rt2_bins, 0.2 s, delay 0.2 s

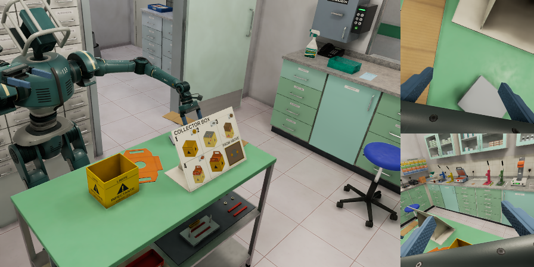R 393 -217 520, 91 40 -10, 41 -91 10, 110. L 543 530 92, 49 -7 -87, -5 -100 5, 110. Base. Camera 1460 -784 1001, -47 71 -52, 81 59 7

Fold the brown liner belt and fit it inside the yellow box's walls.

0 128 128 128 128 128 128 0 121 163 118 131 115 133 0 128 128 128
